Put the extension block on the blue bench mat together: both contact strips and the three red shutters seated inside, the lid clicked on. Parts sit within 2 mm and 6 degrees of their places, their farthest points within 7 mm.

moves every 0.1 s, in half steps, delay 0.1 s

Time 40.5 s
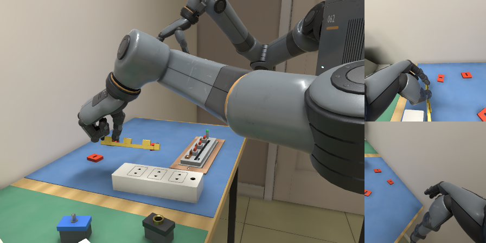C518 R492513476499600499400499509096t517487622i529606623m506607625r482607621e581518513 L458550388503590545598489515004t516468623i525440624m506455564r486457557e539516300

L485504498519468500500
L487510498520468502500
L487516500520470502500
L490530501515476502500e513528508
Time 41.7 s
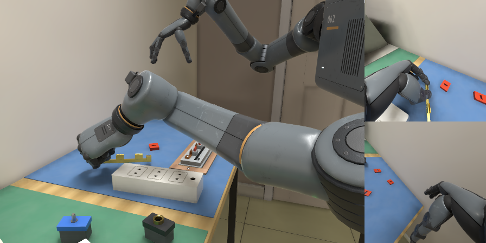C518 R492513476499600499400499509096t517487622i529606623m506607625r482607621e581518513 L453561389484579559590486542004t516467623i525440624m506455564r486457557e544528304

L499516498
L497518499501498496500
L500518500501500496500
L500512500501500497500
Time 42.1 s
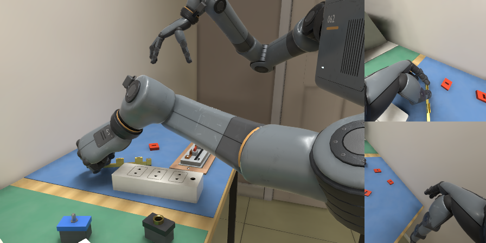C518 R492513476499600499400499509096t517487622i529606623m506607625r482607621e581518513 L453565389487579560589483542004t516467623i525440624m506455564r486457557e544529304

L500510500t505487496
L500506500
hold
hold
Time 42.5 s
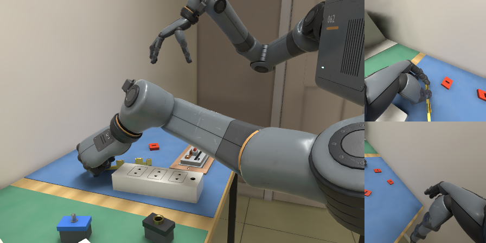C518 R492513476499600499400499509096t517487622i529606623m506607625r482607621e581518513 L453566389487579560589482542004t517467623i525439624m506455564r486457557e544529305

Lt503490497i499510497
Lt501497499i500503499
Lt500501500i500499500
Lt500501500i500499500
Lt500502500i500498500
Lt500502500i500498500
Lt500506500i500495500m500500502r500501502
Lm500501505r500501505
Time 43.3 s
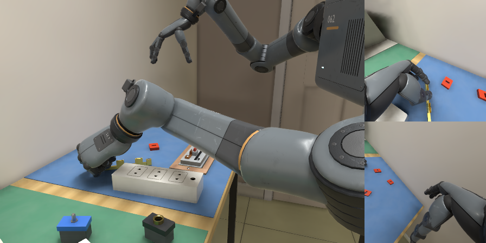C518 R492513476499600499400499509096t517487622i529606623m506607625r482607621e581518513 L453566389487579560589482543008t517470623i525437625m506455564r486457557e544529305

Lm500502507r500501505
Lm500501508r500501506
L501498497r500501505
L502490493m500499504r500501504
